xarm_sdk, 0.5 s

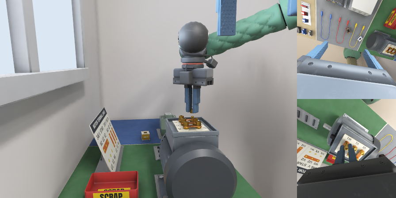R 663 -74 249, 1 0 -100, -65 76 -1, 12. L 734 350 432, 0 0 -100, 0 -100 0, 110. Base. Camera 861 558 389, -10 -98 -16, -99 11 -3
right.set_servo_cartesian([663.0, -73.8, 249.2, -179.7, 0.2, -139.4])
right.set_gripper_position(93)
left.set_servo_cartesian([734.0, 349.9, 431.7, 179.9, 0.1, 0.0])
left.set_gripper_position(850)
base.move(0.0, 0.0, 0.0)

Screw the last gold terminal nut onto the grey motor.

right.set_servo_cartesian([663.0, -72.0, 245.5, -179.7, 0.2, -139.5])
right.set_gripper_position(0)
left.set_servo_cartesian([734.0, 349.9, 431.7, 180.0, 0.1, 0.0])
